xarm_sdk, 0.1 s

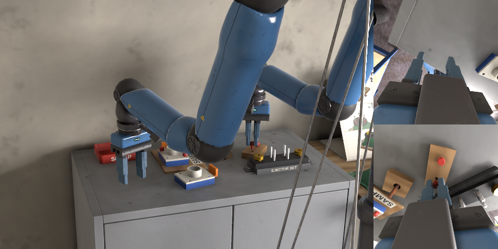R 511 -277 955, 0 0 -100, -73 -68 0, 13. L 529 172 971, 0 0 -100, 0 -100 0, 49. Base. Camera -636 1055 1639, 69 -64 -34, -68 -74 0
right.set_servo_cartesian([511.2, -276.6, 954.7, -180.0, 0.3, -46.9])
right.set_gripper_position(114)
left.set_servo_cartesian([529.2, 171.8, 971.2, -179.8, 0.1, -0.2])
left.set_gripper_position(441)
base.move(0.0, 0.0, 0.0)

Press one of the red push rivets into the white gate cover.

right.set_servo_cartesian([512.1, -255.0, 986.0, -180.0, 0.3, -46.9])
right.set_gripper_position(0)
left.set_servo_cartesian([529.1, 172.0, 971.3, -179.8, 0.1, -0.2])
base.move(-0.1, 0.1, 0.0)
